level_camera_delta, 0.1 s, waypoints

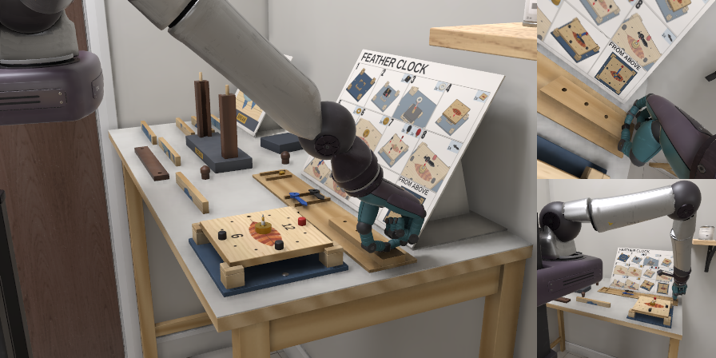R 172 393 796, 0 100 0, 93 0 37, 1, tips 17 34 106, 20 57 108, 7 44 64, -10 41 58, -21 41 52. Base. Camera 410, -1 32 95, 100 2 0

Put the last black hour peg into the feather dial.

R489473507499500500499t501507497i500492495m500500499r499503498l500500499 B500500500
